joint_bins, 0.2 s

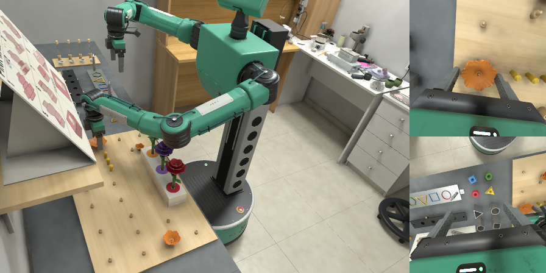R joints 95 57 -79 118 -80 102 -117, 496 -265 267, 0 0 -100, 2 100 0, 110. L joints 76 7 -86 67 76 -87 60, 660 -33 37, 0 1 -100, 1 100 1, 79. Torso joints 613. Base. Camera 880 1002 922, -47 -63 -62, -86 50 15

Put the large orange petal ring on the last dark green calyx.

128 128 128 128 128 128 128 255 128 129 128 128 128 128 128 183 128 128 128 128
